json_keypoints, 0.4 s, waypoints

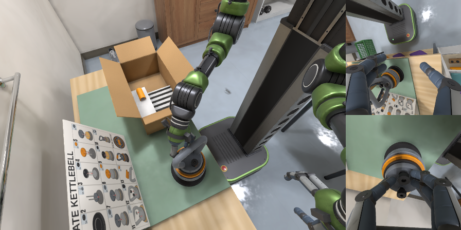R 468 116 160, -7 22 -97, -89 -45 -4, 29, tips 0 -24 145, 12 23 146, -12 22 146. L 264 391 263, -15 -40 -90, 30 85 -43, 70, tips 0 44 145, 12 -43 147, -12 -43 147. Base. Camera 575 333 776, -18 -52 -83, -92 40 -5
{"right": {"points": [476.2, 89.7, 277.2, 490.2, 126.7, 161.3, 446.4, 104.6, 159.3], "thumb": [0.0, -23.6, 145.2], "index": [11.5, 23.0, 146.2], "middle": [-11.5, 22.2, 146.4]}, "left": {"points": [281.9, 439.0, 371.7, 278.0, 428.9, 244.1, 250.8, 352.6, 282.4], "thumb": [0.0, 43.9, 145.5], "index": [11.5, -42.8, 146.7], "middle": [-11.5, -42.8, 146.7]}, "base": [0.0, 0.0, 0.000]}

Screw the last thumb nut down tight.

{"right": {"points": [475.9, 89.5, 277.3, 485.1, 124.1, 161.2, 450.9, 106.8, 159.6], "thumb": [0.0, -19.8, 145.2], "index": [11.5, 16.7, 146.2], "middle": [-11.5, 15.8, 146.4]}, "left": {"points": [282.5, 438.8, 371.6, 278.7, 429.0, 243.9, 251.3, 352.4, 282.3], "thumb": [0.0, 44.0, 145.5], "index": [11.5, -43.8, 146.8], "middle": [-11.5, -43.8, 146.8]}, "base": [0.2, 0.0, -0.001]}
